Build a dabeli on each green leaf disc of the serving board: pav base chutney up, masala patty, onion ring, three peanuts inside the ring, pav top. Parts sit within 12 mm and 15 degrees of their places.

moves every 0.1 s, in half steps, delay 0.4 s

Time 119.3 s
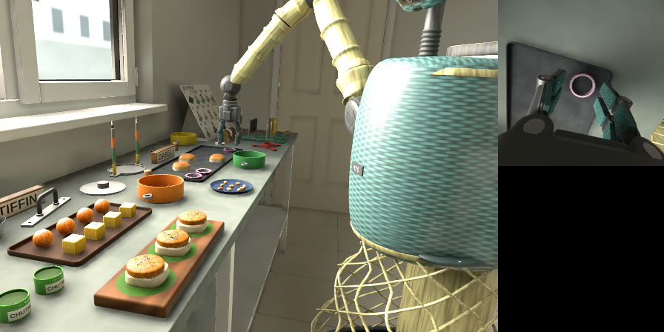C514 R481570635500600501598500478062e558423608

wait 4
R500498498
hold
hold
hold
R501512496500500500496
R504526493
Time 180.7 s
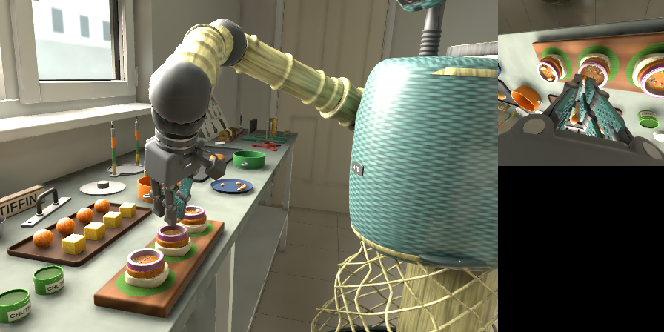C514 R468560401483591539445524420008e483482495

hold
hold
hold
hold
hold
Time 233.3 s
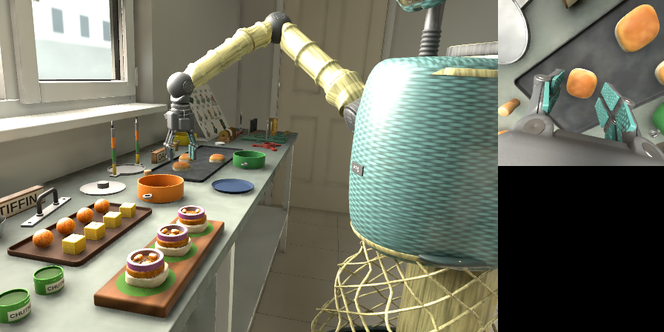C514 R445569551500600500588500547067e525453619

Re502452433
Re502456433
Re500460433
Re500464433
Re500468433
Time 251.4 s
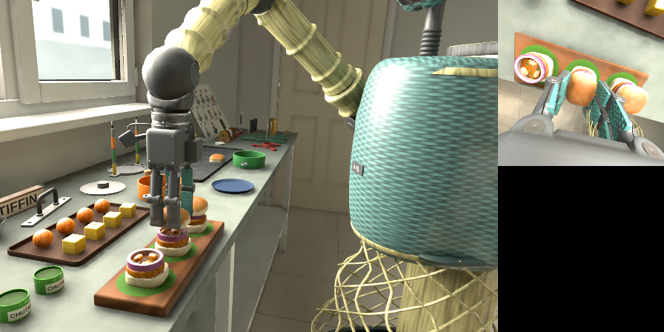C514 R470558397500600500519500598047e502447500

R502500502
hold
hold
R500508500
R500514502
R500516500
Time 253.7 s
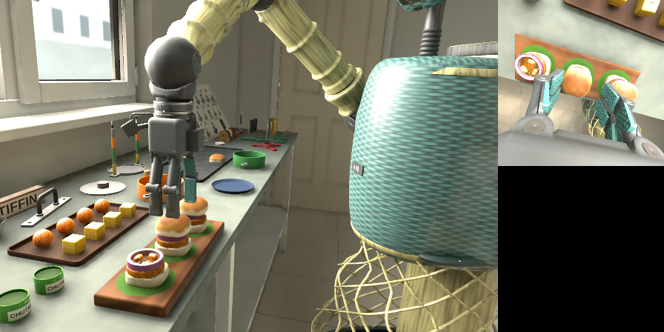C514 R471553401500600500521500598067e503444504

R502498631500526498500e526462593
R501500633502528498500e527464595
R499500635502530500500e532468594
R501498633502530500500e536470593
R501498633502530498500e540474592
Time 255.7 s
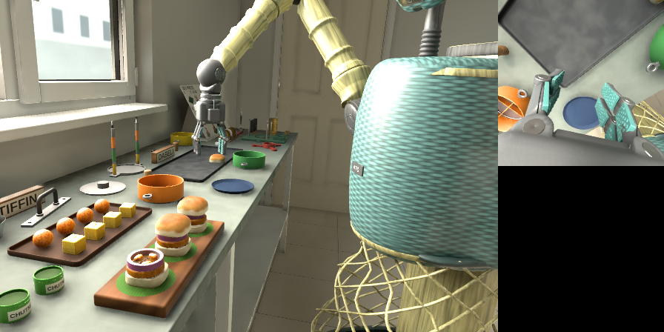C514 R472560537500600499595500532067e543425599

R499518614504522501500
R499514596504518501500
R498510577502512498500
R497506556502508498500e508498502
R499504536502506500500e499486484
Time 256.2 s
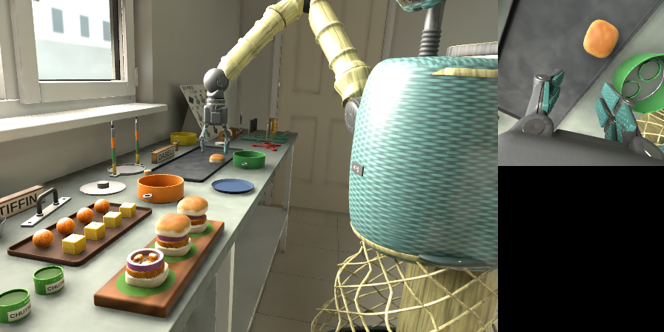C514 R472566571500600499600500507067e554429613

R499500516e497488483
Re498494491
R500500502502500500500
hold
hold
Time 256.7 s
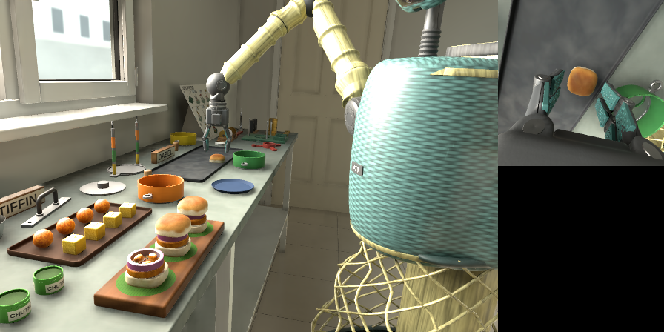C514 R472569587500600499600500498067e557429615

hold
hold
hold
hold
R500498498
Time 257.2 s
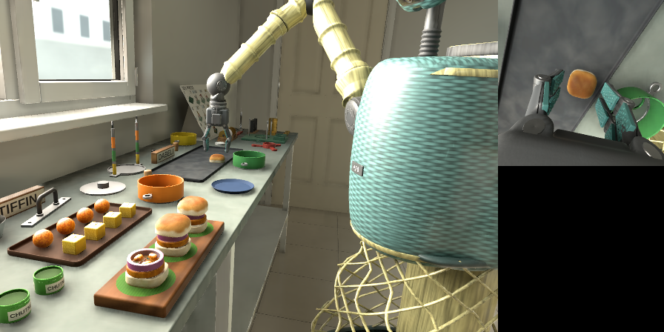C514 R472568587500600500600500498067e556428614

R501500496
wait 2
R500498500
hold
R500506498
R501520494
R501528494
R500528498
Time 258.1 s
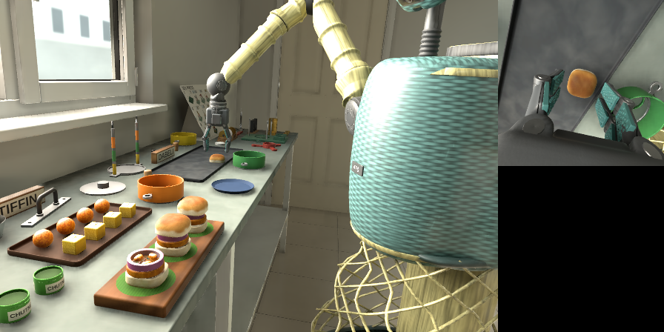C514 R472569587500600500600500498067e556428614

R502520500
R502512500
R500504498
hold
hold
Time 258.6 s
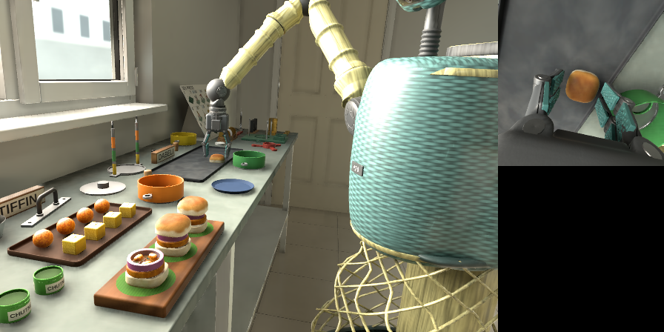C514 R472574586500600500600500498067e552430613

R500500500500500500478
hold
hold
R502500498
hold
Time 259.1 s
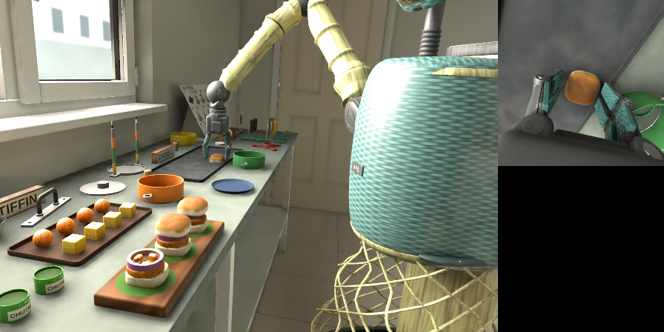C514 R472575586500600500600500498067e551430613

hold
hold
R500502500500500500496
hold
hold
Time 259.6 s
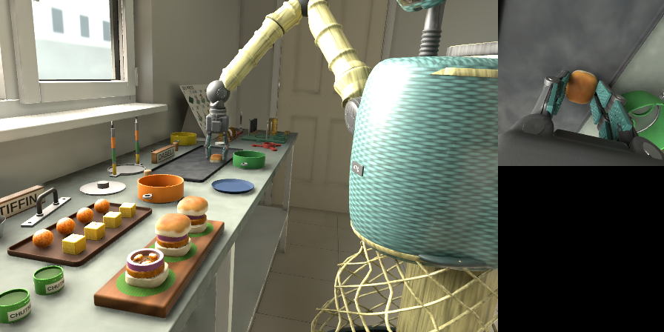C514 R472575586500600500600500498048e551430613

hold
R501484496
R502464492
R500442480500498500500
R499432463500494500500e523456450
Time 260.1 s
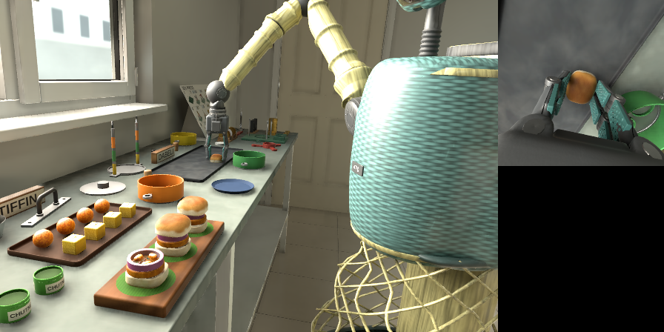C514 R472575586500600500600500498047e551430613

R497438444500492500500e509446424
R497452426502490500500e500458433
R498468410500486500500e489474447
R499482398498482500500e477484452
R496486381498480500500e469488453
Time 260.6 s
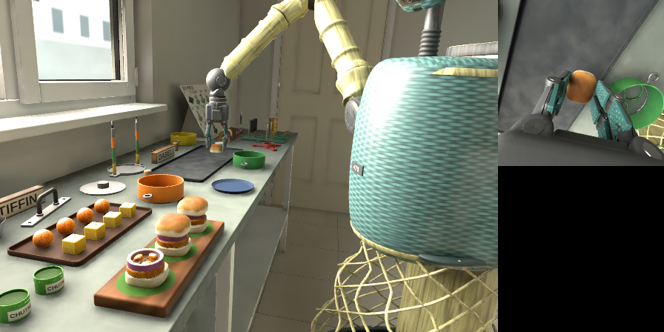C514 R472563581500600500600500501046e557425609

R494484370500478500500e465490450
R496484369500476500500e461500461
R496486369498474500500e453516490
R496486369498474500500e443530507
R496486369498474500500e436536505
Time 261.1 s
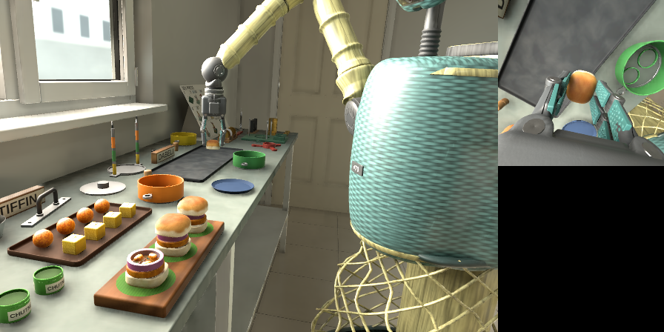C514 R471555550500600501598500518046e551416589

R494486368498474500500e435530487
R494484368496474499500
R494486368496472499500
R494490368498472500500
R495496366498472500500
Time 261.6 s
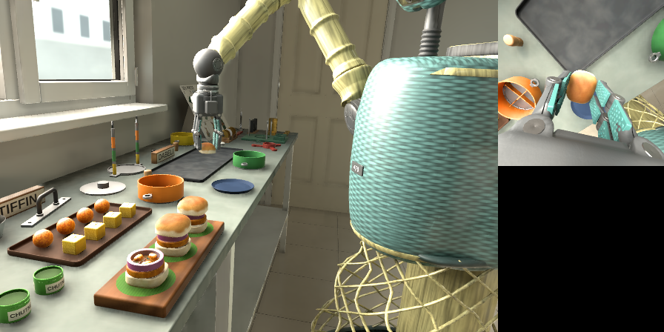C514 R470551515500600501591499541046e536421584

R495500366498472500500
R494500368498472502500
R494500368498472502500
R497502367498472500500
R495502366498474500500
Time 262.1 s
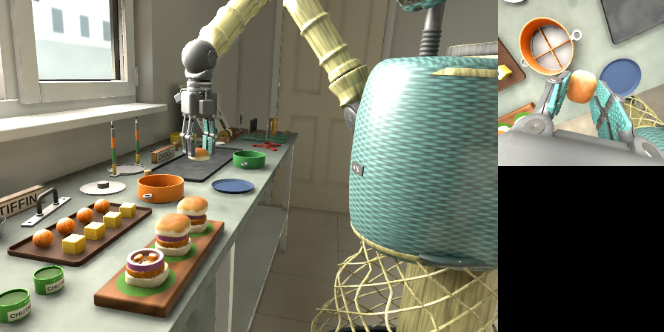C514 R469549483501600501579499561046e524422567

R495502366496474499500
R494502368496472501500
R494504368498474502500e471536402
R494502368500474500500e476538397
R495502366498474500500
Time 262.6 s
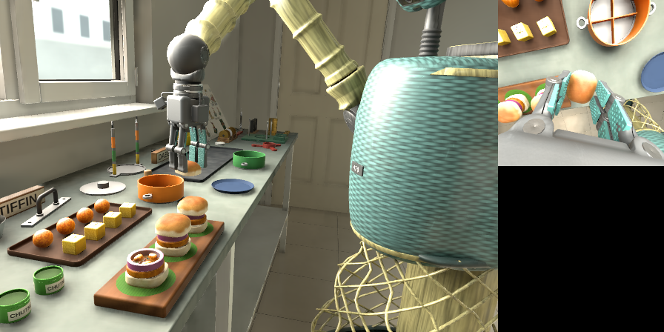C514 R468549443501600501559499581046e510430537

R494502368498476502500
R494502372498478502500
R495504376498480502500
R494510389498482502500e475568425
R495518405498484502500e474570436
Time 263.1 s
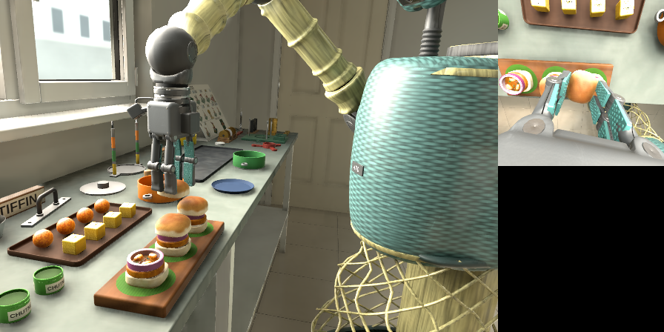C514 R467550408501600501538499593046e503442510

R493526425498488502500e481564445
R496528438498490502500e478564459
R497522454e481550472
R495516473500496502500
R499508487
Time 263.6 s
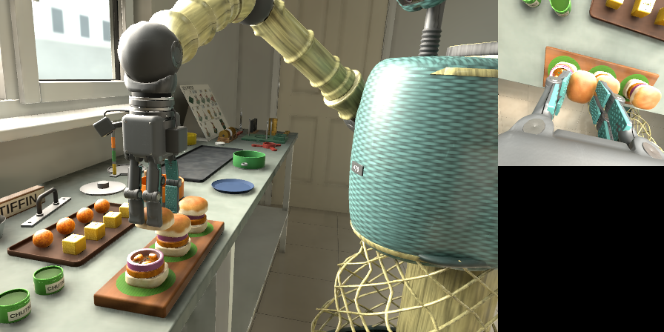C514 R466553380501600501522499597046e498459489

R501502496
hold
hold
R500498500498500500500
hold
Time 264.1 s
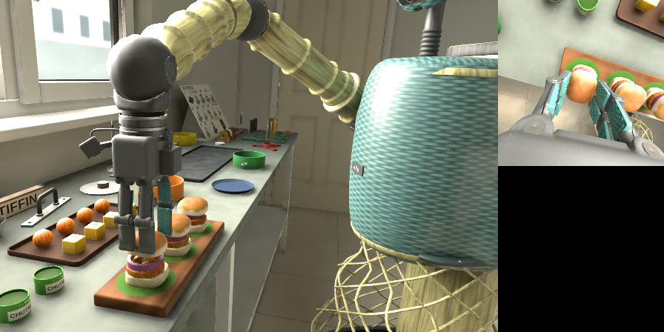C514 R466557373500600501519499598046e496466483

hold
hold
hold
R500500500
R500500502
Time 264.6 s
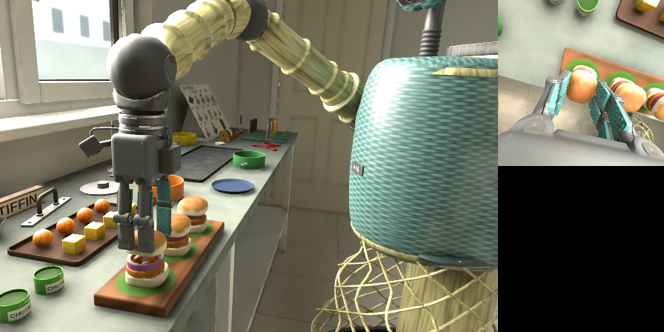C514 R466557373500600500519500598046e496466484

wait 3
R500508502
R498516502
R498518502
R500514500
R500508500
R500504500500500500521
hold
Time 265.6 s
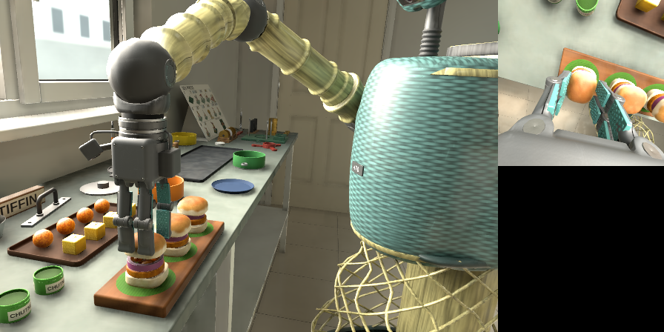C514 R465559374500600500519500598046e495467484

hold
hold
hold
hold
R500486500
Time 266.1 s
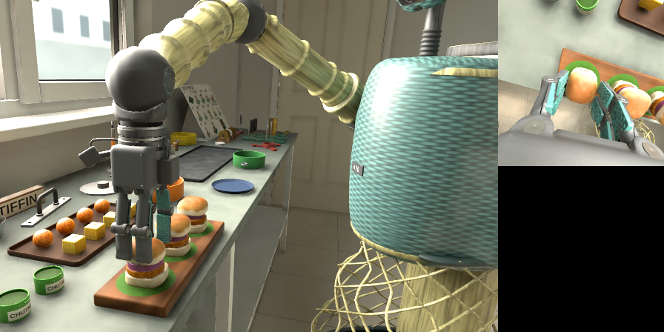C514 R465561374500600500519500598064e495468484

R502470500
R506450499
R513438497
R522426494
R532424492
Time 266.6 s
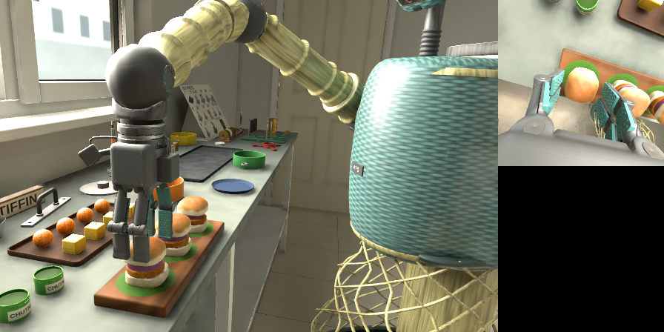C514 R465559374500600500519500598067e495467484

R538428492
R538436492
R528454493
R517474497
R507490497
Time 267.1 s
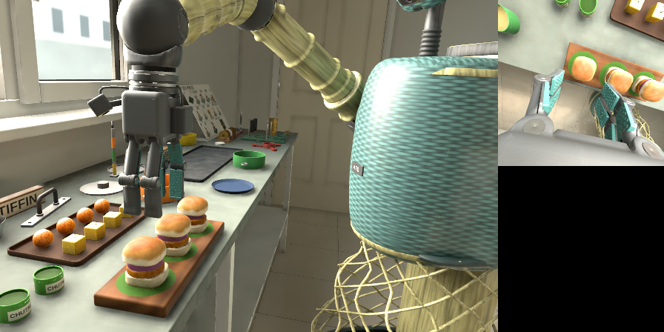C514 R471541372500600499519501598067e499459486

hold
R500500500
hold
hold
hold
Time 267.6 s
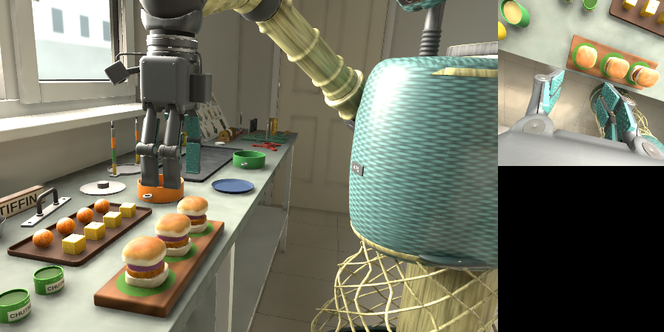C514 R476532371500600500519501598067e503454486

hold
hold
hold
hold
hold
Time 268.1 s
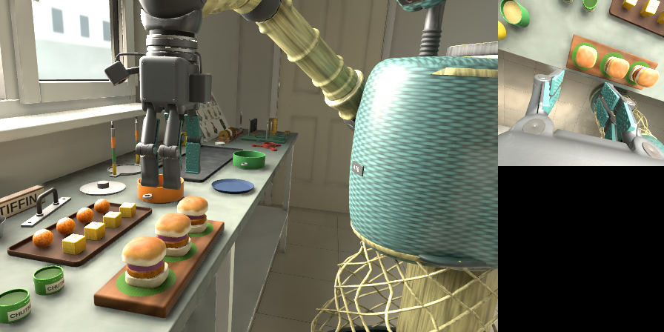C514 R476532371500600500519500598067e503454486

hold
hold
hold
hold
hold
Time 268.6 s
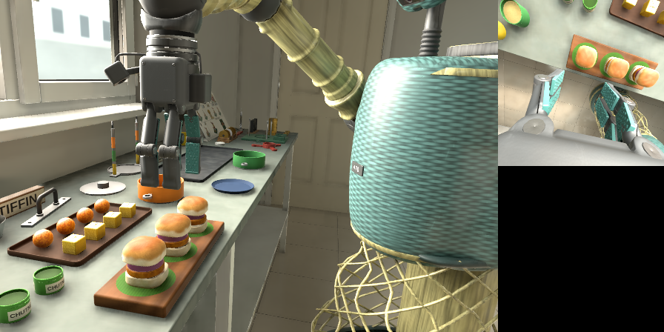C514 R476532371500600500519500598067e503454486

done
